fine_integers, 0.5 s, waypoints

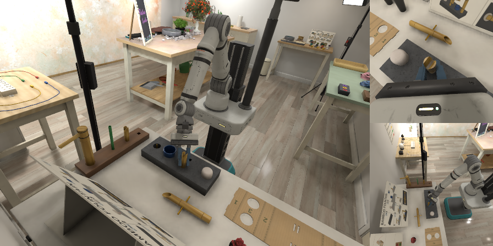R 626 151 68, 52 44 -73, 65 -76 0, 20. Base. Camera 1109 433 647, -70 -44 -56, -58 81 10
62596,15097,6781,-25402,-9478,-9999,2031,0,0,0

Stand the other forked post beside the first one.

62300,14831,7063,-25434,-9474,-9958,4631,7,0,0
